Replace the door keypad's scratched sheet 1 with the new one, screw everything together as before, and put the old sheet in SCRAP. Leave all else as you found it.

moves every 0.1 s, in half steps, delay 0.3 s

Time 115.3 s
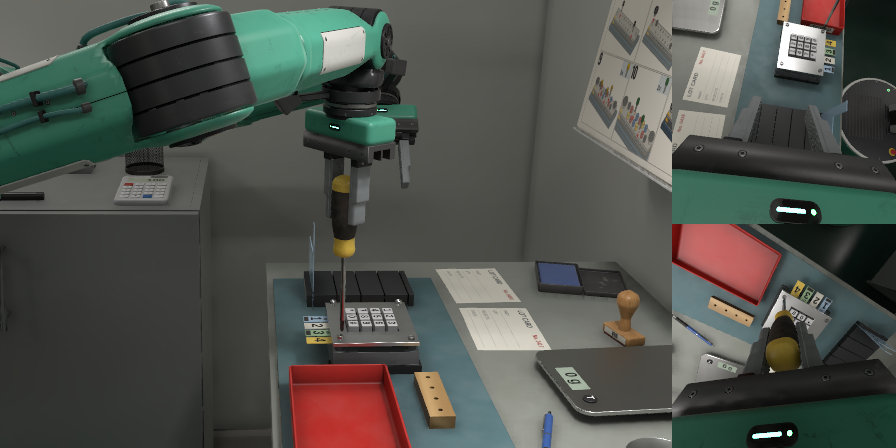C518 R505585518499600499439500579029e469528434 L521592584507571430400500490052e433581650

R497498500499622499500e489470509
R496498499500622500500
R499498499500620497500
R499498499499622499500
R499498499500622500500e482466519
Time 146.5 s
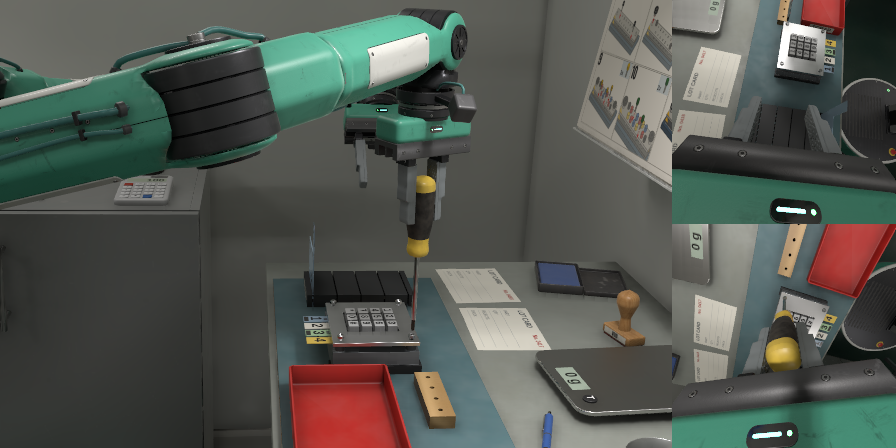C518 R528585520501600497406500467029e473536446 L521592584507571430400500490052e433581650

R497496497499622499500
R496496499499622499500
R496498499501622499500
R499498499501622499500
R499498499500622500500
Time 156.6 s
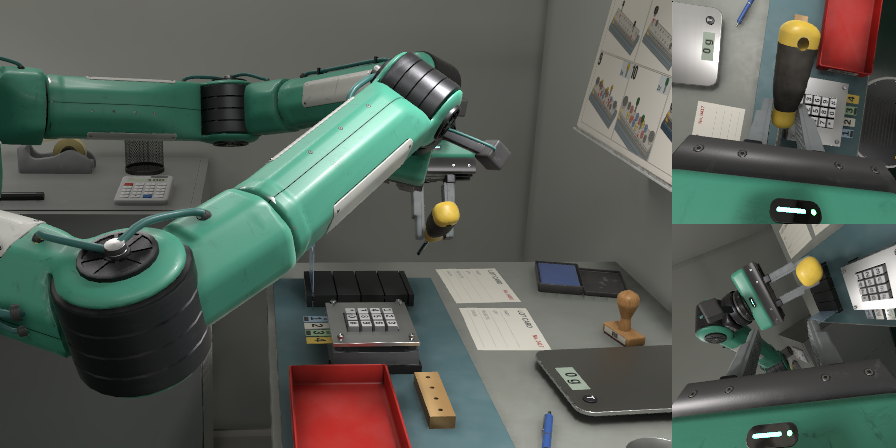C518 R523567519514542590467588465055e460572397 L537602538503590457400499491026e460570610

R462522505555530552500 L510582507534500502500
R465522508556528554500 L504572507518500501500
R465522508555524555500 L500562503
R465522508555522555500 L499546501
R465522508555522555500 L497530500
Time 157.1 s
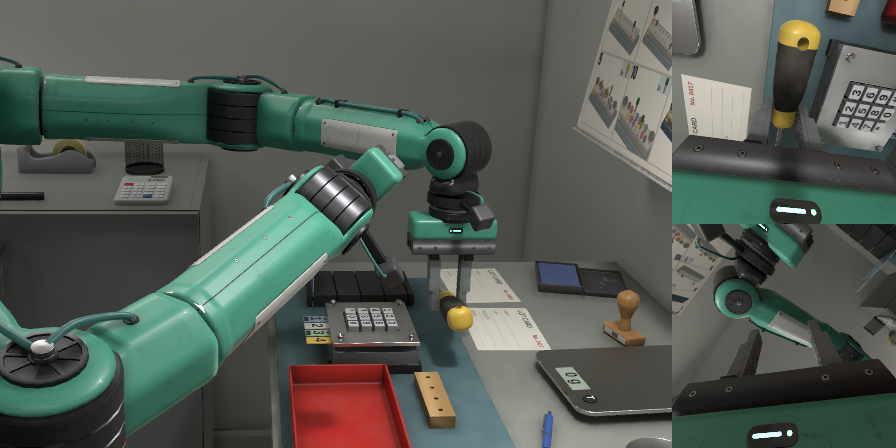C518 R513574520532504595428566522055e451581387 L542627539500600499400499490026e464571591

R466526509557522557500 L499518501
R469528509557520557500
R470530508556520554500 L497502503
R471532511556520554500
R469534512558520552500
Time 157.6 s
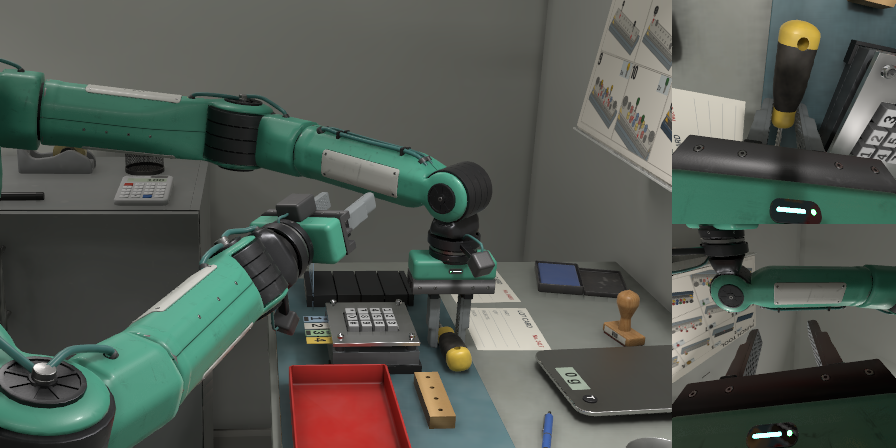C518 R505581521555480581417503556055e449591388 L542636539500600501400500490026e464576590

R468536513558520552500
R468538513559522551500
R469540515559524551500e477608588
R466542518559528548500e468608603
R465544519559532545500e457608617
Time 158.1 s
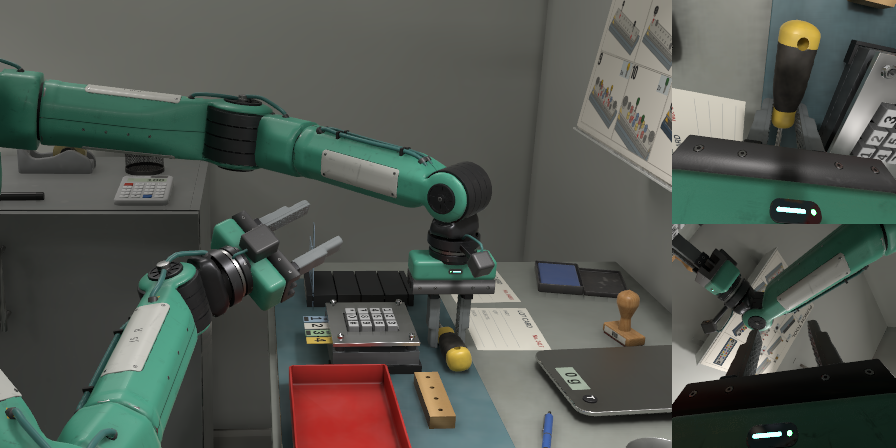C518 R497590524578477557443437552055e446618403 L542636539500600500400500490026e464576590

R465546519556534540500e448602624
R468544519550534534500e445586619
R473536513539530526500
R479524510526522519500
R487514507514514511500
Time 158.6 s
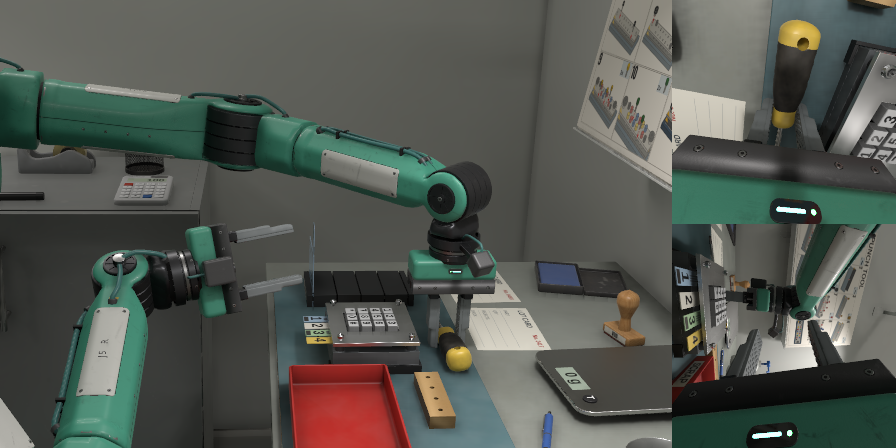C518 R490601528595489528483404521055e438640426 L542636539500600500400500490026e464576590

hold
hold
hold
hold
hold
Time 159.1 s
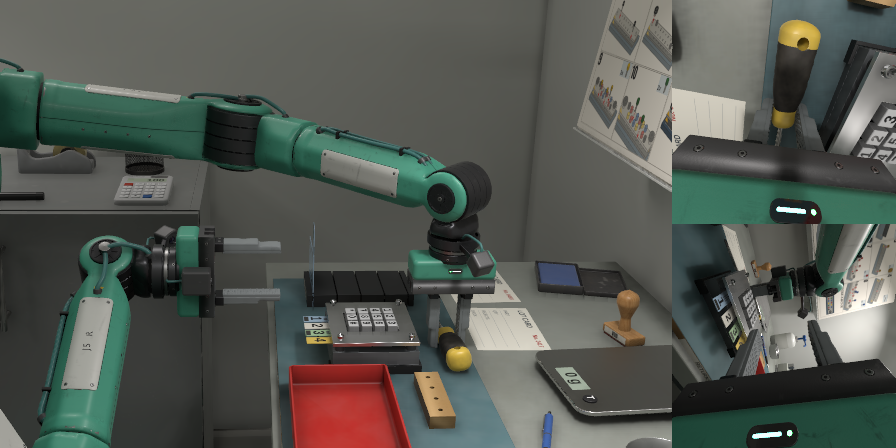C518 R485608530600500509500400500055e429650443 L542636539500600500400500490026e464576590

R500498500
hold
hold
hold
L497502503500500500526
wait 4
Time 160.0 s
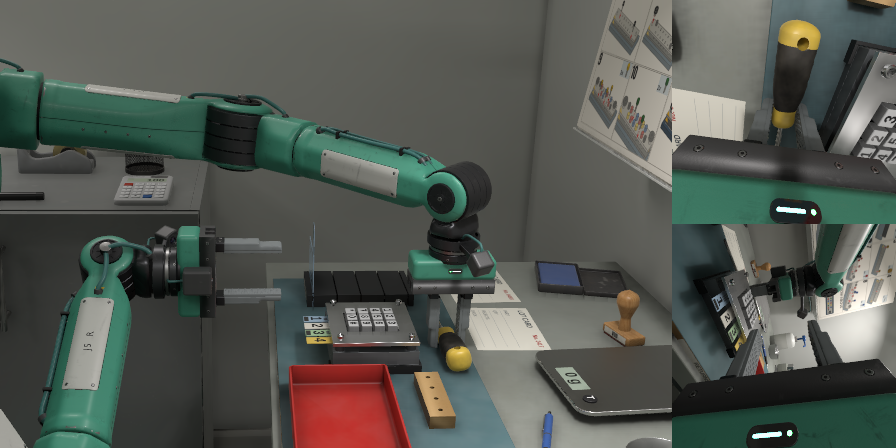C518 R486607530600500510500400501055e429650443 L542637540500600500400500490046e464576590

hold
L497490500
L499476499
L496452499500498500500
L493428499500494500500
L486420498501480499500
L476432493501460499500
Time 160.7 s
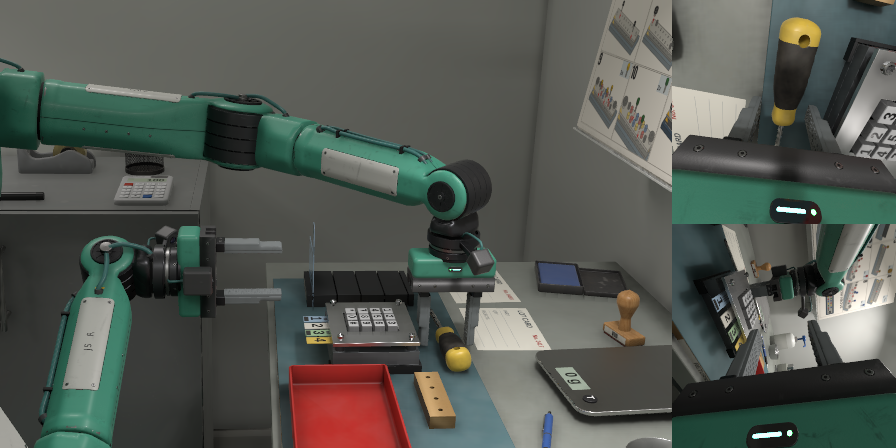C518 R486607530600500510500400501055e429650443 L542635540500600500400500490052e464575590

L466452492500444500500e496480521
L459470494500434500500e495484528
Re503500500 L456480491499428499500
L456484491500426500500
L457480490500426500500
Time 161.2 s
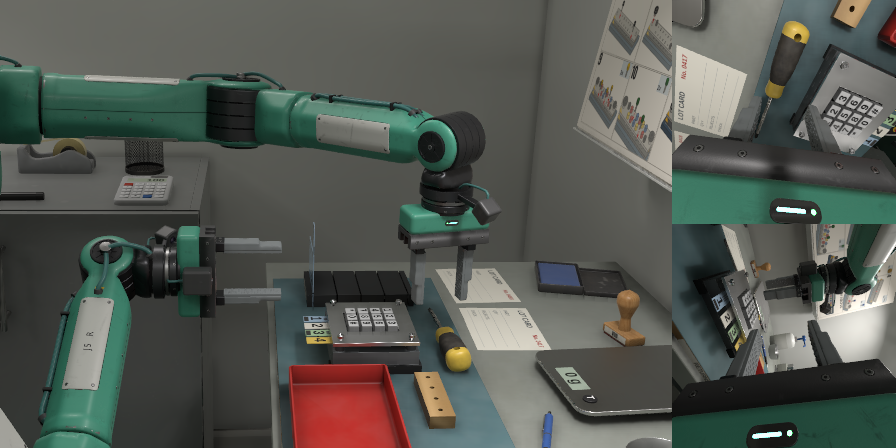C518 R486607530600500510500400501055e429650443 L537618538500600500409500459052e464566597

L454486490500428500500
L456486491499428499500
L455486493499426499500
L459486491500432500500
L463486492500440500500
